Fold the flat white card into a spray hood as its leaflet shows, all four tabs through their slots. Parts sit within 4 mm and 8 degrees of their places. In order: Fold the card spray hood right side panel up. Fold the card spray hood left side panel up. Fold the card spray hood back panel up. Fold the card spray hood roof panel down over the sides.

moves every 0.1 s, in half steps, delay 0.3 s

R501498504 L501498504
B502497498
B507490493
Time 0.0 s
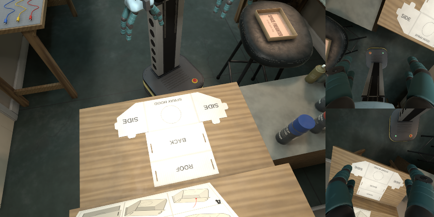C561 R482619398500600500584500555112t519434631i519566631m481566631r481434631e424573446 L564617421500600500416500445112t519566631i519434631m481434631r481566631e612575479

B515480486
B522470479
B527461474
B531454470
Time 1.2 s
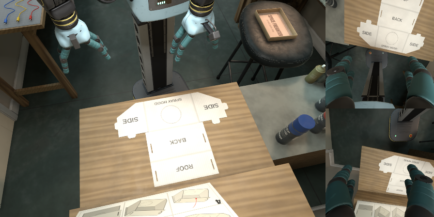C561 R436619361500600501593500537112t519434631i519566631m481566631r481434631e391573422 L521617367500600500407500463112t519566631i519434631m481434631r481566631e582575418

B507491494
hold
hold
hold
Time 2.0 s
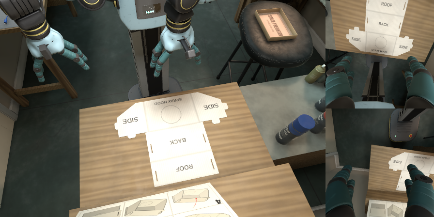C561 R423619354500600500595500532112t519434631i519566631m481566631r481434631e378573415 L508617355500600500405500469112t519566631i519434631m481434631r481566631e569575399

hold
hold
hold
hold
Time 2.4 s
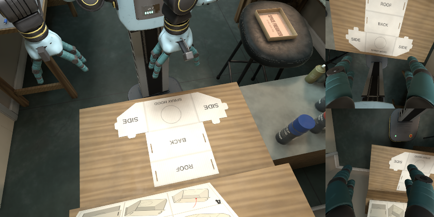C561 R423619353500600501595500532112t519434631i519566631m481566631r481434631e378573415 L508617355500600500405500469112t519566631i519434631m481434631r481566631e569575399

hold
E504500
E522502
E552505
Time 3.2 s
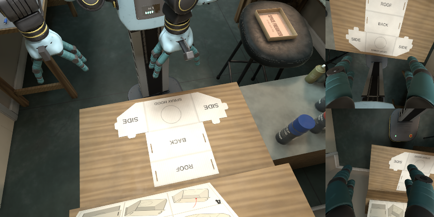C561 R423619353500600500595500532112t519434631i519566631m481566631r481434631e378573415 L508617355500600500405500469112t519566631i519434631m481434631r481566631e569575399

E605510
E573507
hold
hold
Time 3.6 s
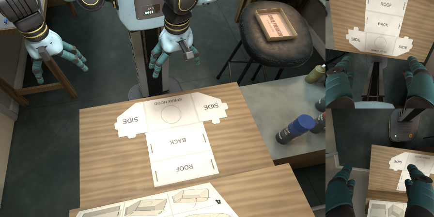C561 R423619353500600500595500532112t519434631i519566631m481566631r481434631e378573415 L508617355500600500405500469112t519566631i519434631m481434631r481566631e569575399

hold
hold
hold
hold
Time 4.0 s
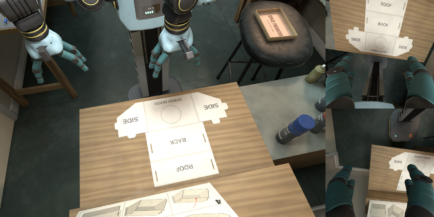C561 R423619353500600500595500532112t519434631i519566631m481566631r481434631e378573415 L508617355500600500405500469112t519566631i519434631m481434631r481566631e569575399

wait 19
R502502501
R498514493501504498500e493514488
R496538480499510496500e485538475
R496572463500516492500e478566456
R505606449500518492500e477594437
R523638442502520492500e485616418
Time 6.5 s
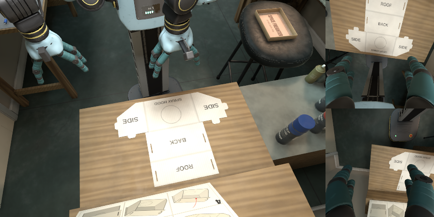C561 R423620352501600501595499530112t519434631i519566631m481566631r481434631e377575413 L508617355500600500405500469112t519566631i519434631m481434631r481566631e569575399

R551660442502518494500e499630406
R581668451501514496500
R605662464e533628403
R616644480496502501500e547612414
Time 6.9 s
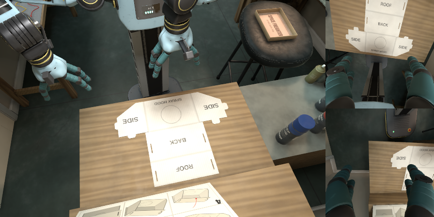C561 R423636344506600502598494521112t519434631i519566631m481566631r481434631e374588404 L507617355500600500405500469112t519566631i519434631m481434631r481566631e569575399

R613614492493496502500e551588428
R594584499491494502500
R564550502
R534524504
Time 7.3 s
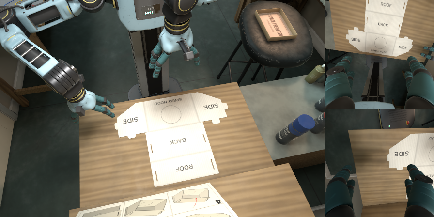C561 R439665337507600503599492515112t519434631i519566631m481566631r481434631e379611388 L508617354500600500405500469112t519566631i519434631m481434631r481566631e569575399

hold
hold
hold
hold
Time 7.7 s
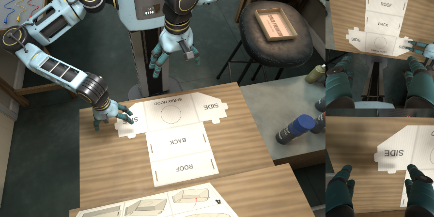C561 R452676336506600500598494518112t519434631i519566631m481566631r481434631e385620380 L508617355500600500405500469112t519566631i519434631m481434631r481566631e569575399

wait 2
R501498504
hold
R503496505
hold
R501498502
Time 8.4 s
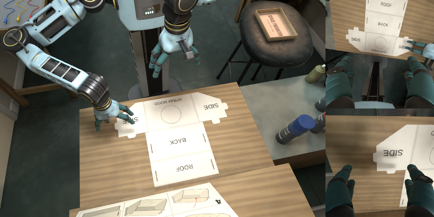C561 R452677336507600500598494518112t519434631i519566631m481566631r481434631e385620380 L508617355500600500405500469112t519566631i519434631m481434631r481566631e569575399

hold
Rt500506500i500494500m500494500r500506500 L502504501
R501508502t500512500i500488500m500488500r500512500 L508532488500502500500
R501516502t500512500 L514566473500504500500
R501524502t500511500i500489500m500489500r500511500 L520588462500506500500
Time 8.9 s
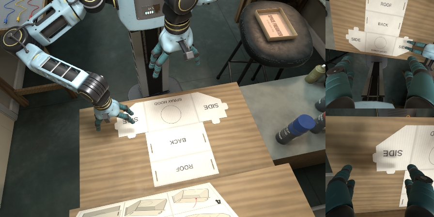C561 R452676336507600500598494518112t519434631i519566631m481566631r481434631e385620380 L508617355500600500405500469112t519566631i519434631m481434631r481566631e569575399

R501526502t500511500i500489500m500489500r500511500 L523596459500506500500
R501528502t500511495i500489498m500489498r500511498 L523598459498506501500
R501526504t500511490i500489493m500489493r500511493 L522598461498506501500
R501526504t500517482i500487486m500487486r500513486 L522598461498506501500
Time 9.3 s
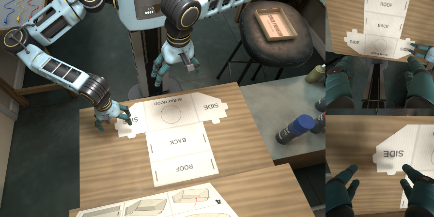C561 R452679336507600500598494518087t519449631i519553631m481553631r481447631e386621380 L510629349500600501404500471112t519566631i519434631m481434631r481566631e570582396

R501526502t500514485i500485483m500484483r500515483 L521596458498508499500
R499528502t500504495i500491492m500491492r500509492 L521598458498508499500
R499528502t500503499i500490496m500490496r500510496 L521598458498506499500
R501528502t500501498i500497496m500497496r500503496 L521598458498506501500
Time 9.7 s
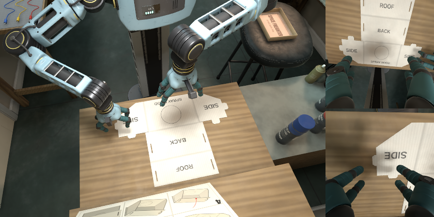C561 R452684337507600500598494518054t519467618i519537623m481537623r481463623e386622381 L513646342500600501403500474112t519566631i519434631m481434631r481566631e570591393

R501526502t500506497i500493497m500493497r500507497 L521598458498506501500
R501526502t500512493i500483491m500484491r500517491 L520598462498506501500
R501526502t500501499i500499499m500499499r500501499 L519600464496506499500
R501526502t500504497i500493494m500493494r500507494 L514602473
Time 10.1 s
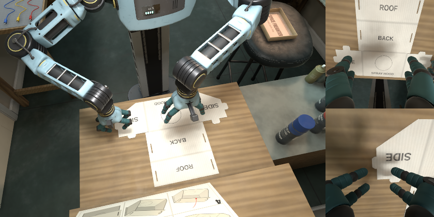C561 R452690337507600500598494518039t519472613i519527615m481527615r481473615e386624381 L517664334500600501402500479112t519566631i519434631m481434631r481566631e566600391

R501526504t500493502i500509501m500509501r500491501 L509600484
R501522502 L504586493
R501516502 L502566499
L501540502
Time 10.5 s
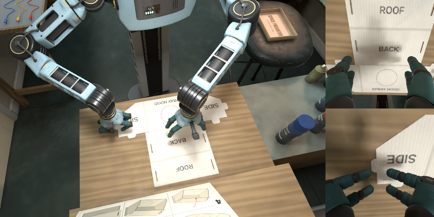C561 R452695336507600500598494518025t519478610i519519610m481519610r481481610e387626381 L520682327500600501402500482112t519566631i519434631m481434631r481566631e560611390

hold
R501500502
hold
hold
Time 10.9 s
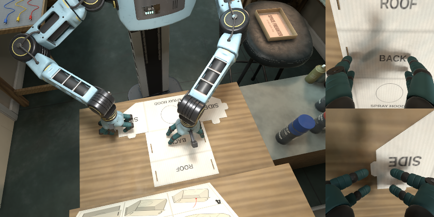C561 R452698336507600500598494518038t519473612i519527612m481527612r481473612e387627381 L520693327500600500402500482112t519566631i519434631m481434631r481566631e558616390

hold
hold
L503496505
hold
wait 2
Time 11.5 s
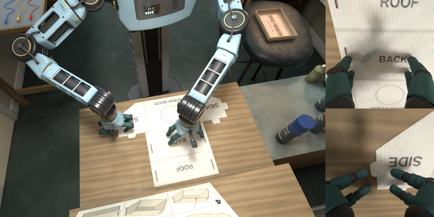C561 R452698337507600500598494518038t519473612i519527612m481527612r481473612e387627381 L520693327500600500402500482112t519566631i519434631m481434631r481566631e558616390

hold
L501504502
L501512502
L501518502
L501520502
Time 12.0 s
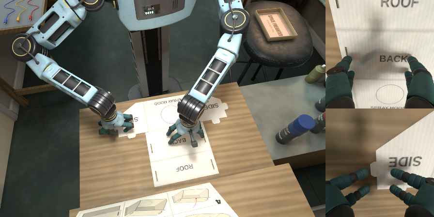C561 R452698337507600500598493518038t519473612i519527612m481527612r481473612e387627381 L520693327500600500402500482112t519566631i519434631m481434631r481566631e558616390

L501518502
L501516502
hold
L501514502
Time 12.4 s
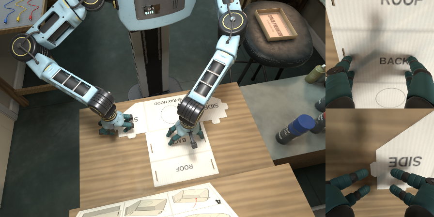C561 R452698337507600500598494518038t519473612i519527612m481527612r481473612e388627381 L520695327500600500402500482112t519566631i519433631m481433631r481566631e557617390

hold
Lm500502501
Li500502501
hold
hold
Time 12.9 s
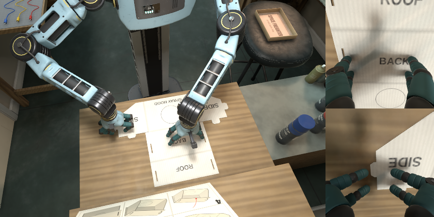C561 R452698337507600500598494518038t519473612i519527612m481527612r481473612e388627380 L520696327500600500402500482112t519566631i519433631m481433631r481566631e556618391

R500502500
R500508500 Lm500503501
R500512500 L501512502i500503501
R504510499 Lr500499500
R506508500
R508504500 Lr500499501
R510504503
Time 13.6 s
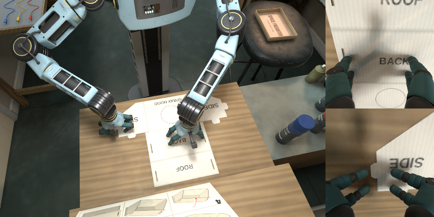C561 R452699337507600500598494518038t519473612i519527612m481527612r481473612e388627381 L520696327500600500402500482112t519566631i519433631m481433631r481566631e556618391

R510502503 Lt500499500m500504501
R510502503 Lm500504502
R510502503 Lt500499501i500503502r500498501
hold
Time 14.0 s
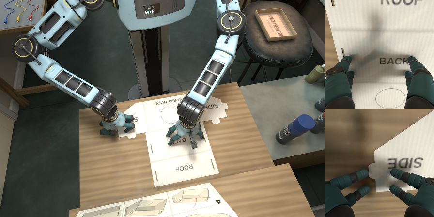C561 R453699337506600500598494518038t519473611i519527612m481527612r481473612e389628380 L520696327500600499402500482112t519566631i519433631m481433631r481566631e556618390

R506502502t500499501 Li500504502
hold
hold
Lt500499500i500504501
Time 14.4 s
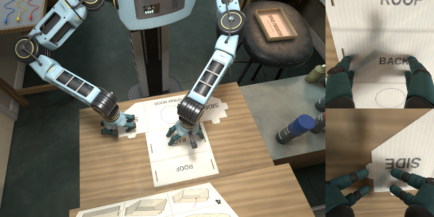C561 R454699337506600500598494518038t519472612i519527612m481527612r481473612e389629380 L520695327500600499402500482112t519566631i519433631m481433631r481566631e556618390

Lm500505502r500498500
R504502501
R506502502 Li500504501
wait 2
Li500505502
Lr500498501
hold
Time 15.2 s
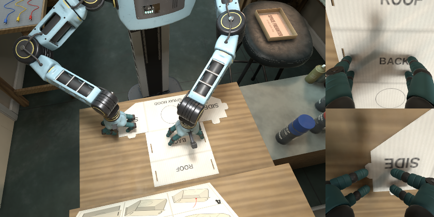C561 R454699337506600500598494518038t519472612i519527612m481527612r481473612e389629379 L520696327500600500402500482112t519566631i519434631m481433631r481566631e556618390

Lm500506502
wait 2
R504500501 Lr500498502
R504496501t500501500
R504490501
R504482501t500501499
R504474501 Li500505502r500497501
R506466502t500502499
R510458501
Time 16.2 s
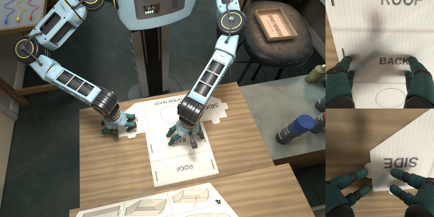C561 R455698337507600500598494518039t519471613i519527612m481527612r481473612e389628379 L520695327500600500402500482112t518566631i519434631m481434631r481567632e556618390

R514452502t500502498 Lm500506502
R520446504
R528440504 Lr500497500
R534440506t500502498
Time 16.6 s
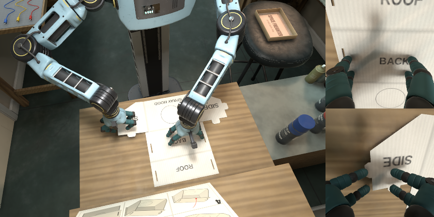C561 R455692337507600499598494518039t519471613i519527612m481527612r481473612e389627379 L520695327500600500402500482112t518566631i519434631m481434631r481566631e556618390

R538444507
R539450508 Lr500497501
R534460506
R507476506502500492500
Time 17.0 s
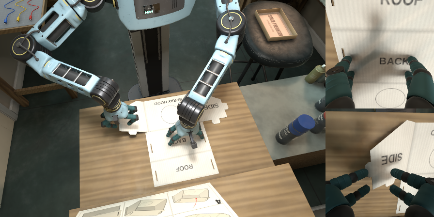C561 R460680338506600499598494518038t519473612i519527612m481527612r481473612e390626377 L520696327500600500402500482112t518566631i519434631m481433631r481566631e556618390

R475492505505500483500 Lt501498501
R453512509506500473500t500500501 Lr500497502
R448528512508500465500t500499501
R452540513510500461500
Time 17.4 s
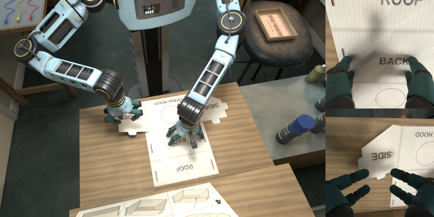C561 R462675339510599501598490518037t519474610i519527612m481527612r481473612e390624377 L520696327500600500402500482112t518567631i519434631m481434631r481567630e556618390

R457550510510500461500 Lr500496502
R467560505508500461500 Li500506503
R477570501506500460500
R484566497504502466500
